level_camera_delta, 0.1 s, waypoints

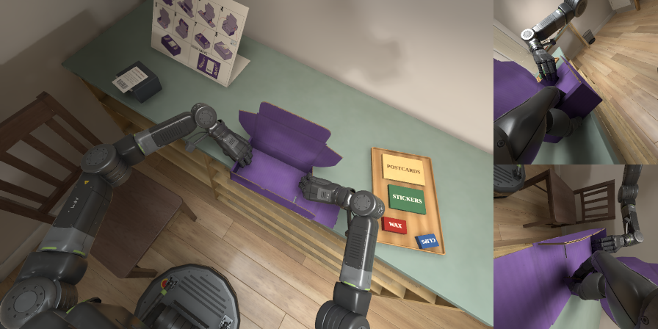R 258 772 265, 5 80 60, -100 3 5, 0, tips 14 42 124, 18 54 125, 5 54 125, -13 53 121, -28 51 110. L 9 781 355, 18 98 0, -81 15 57, 3, tips 15 -44 123, 20 -62 125, 4 -61 124, -13 -60 122, -28 -60 109. Base. Camera 1602, 5 91 40, 100 -5 0

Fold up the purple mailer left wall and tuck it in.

R501507501499500500500t503527487i502482492m500493497r500498499l501498499 L499503500486492492497t498484493i501514496m500507497r500504499l501499500 B500500500
